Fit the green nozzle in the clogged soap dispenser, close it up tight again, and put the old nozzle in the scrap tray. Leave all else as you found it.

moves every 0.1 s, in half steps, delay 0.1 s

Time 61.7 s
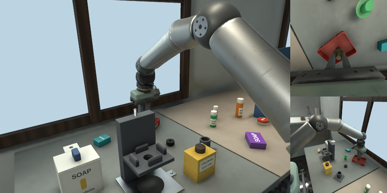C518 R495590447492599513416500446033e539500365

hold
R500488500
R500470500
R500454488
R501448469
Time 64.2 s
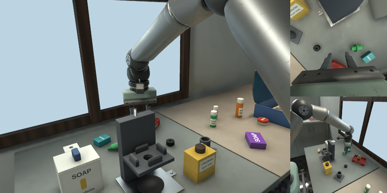C518 R492582411500600492400499492042e538484346

R469516490456594510500
R468516492458594518500
R464514494462594525500
R462514498468594533500
R462514502475592537500
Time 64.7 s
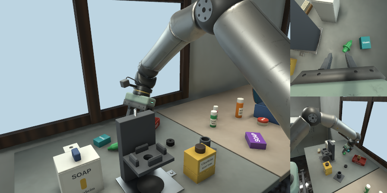C518 R481586409458585468439500579042e540491357

R470514504482578533500
R478514506490560526500
R488512505495540518500
R495508504499522511500
hold
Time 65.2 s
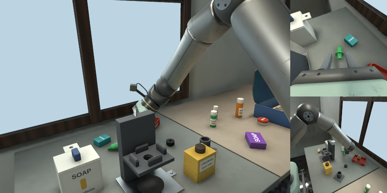C518 R476589410430571488483501599042e547488356

R500500500501502503500
hold
R500502500500500500500
hold
hold
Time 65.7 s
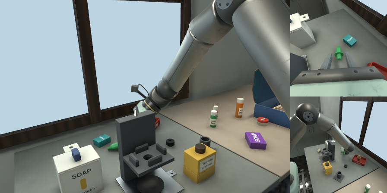C518 R476590410429569490486500599042e548488357

R498510499500498500500
R496522498
R496532498500498500500
R498534499
R500528500
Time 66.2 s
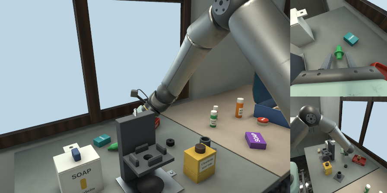C518 R475596410429569489484500599042e546491360

R500520500
R500514500
R500510500
hold
hold
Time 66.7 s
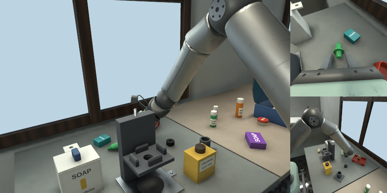C518 R475600410429569489484500599042e546493362

R500500500500498500468
hold
hold
hold
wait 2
R500488500501498498500
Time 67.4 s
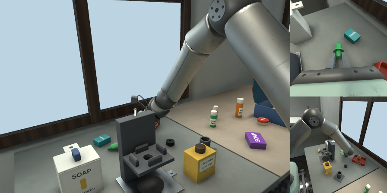C518 R475600410429569488483500599019e546493362

R501474498500496496500
R504454497500490491500
R503438499503484486500
R504420497505476482500
R505406496507470479500
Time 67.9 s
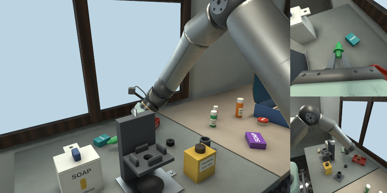C518 R476588410436575483474500596019e544487354

R506402497510466474500
R508400498513464473500
R508400498514460474500
R510400499517458473500
R514404496522458473500
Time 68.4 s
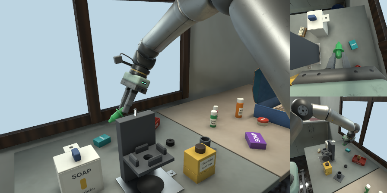C518 R478561409464590475443500582019e540483346

R520406488523458474500
R534416471524456477500
R550434454528454479500
R563458439531454481500
R563482430532456483500
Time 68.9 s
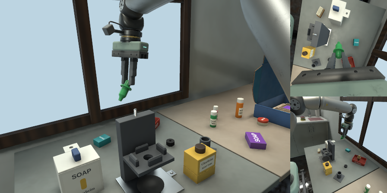C518 R488539401494599491414499551019e545473330

R557494422531456485500
R544496415532456488500
R527494410532458492500
R513498409532460495500
R505516412531462497500
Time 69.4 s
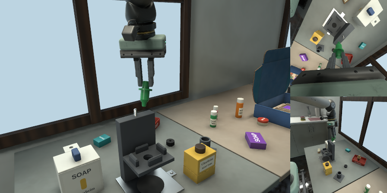C518 R499537381502598519401500516019e562465308

R501540423530464500500
R497568446526466503500
R497584469523468504500
R495582488519474503500
R496568498514480503500
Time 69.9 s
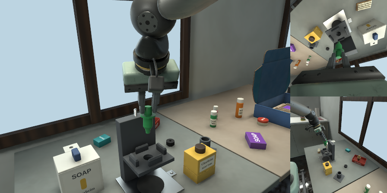C518 R499552363490588546402500479019e577464295

R497548501510486503500
R500530500506492501500
R500516500
R499510502502498501500
R500506500
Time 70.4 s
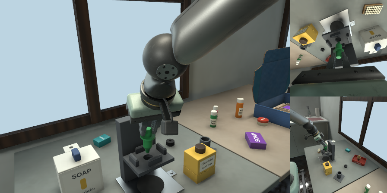C518 R499562363484585550405500470019e574464296

hold
hold
hold
R496512507496500495500
R494526511491500491500
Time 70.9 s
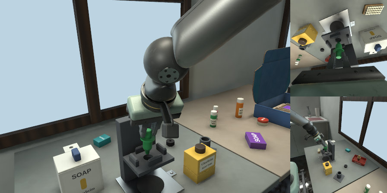C518 R499564364485585550405501470019e573464297

R496538507493500492500
R502538501497500494500
R500532500
R500524500
R500522500
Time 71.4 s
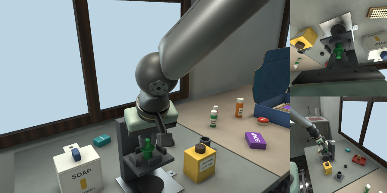C518 R498571364489588547405505470019e567464302

R499528502
R501530503
R501530503
R501524503
R501526503
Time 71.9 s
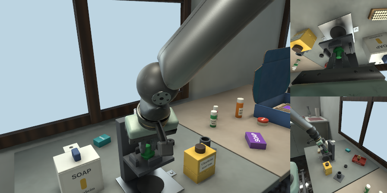C518 R498575364489588547405504470019e564464304

R501526503
R501526503
R500528504
R500530504
R500532504
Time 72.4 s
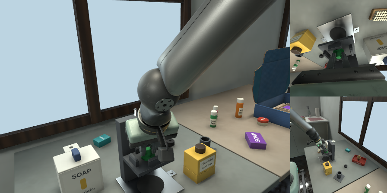C518 R498577364488587549405504470019e563464304

R500534504
hold
hold
R499524506
R500516504
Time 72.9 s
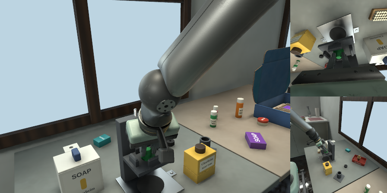C518 R498577364488587549405503470018e563464304

R500508504
R500502504
R500500504
hold
R500500504501500498500
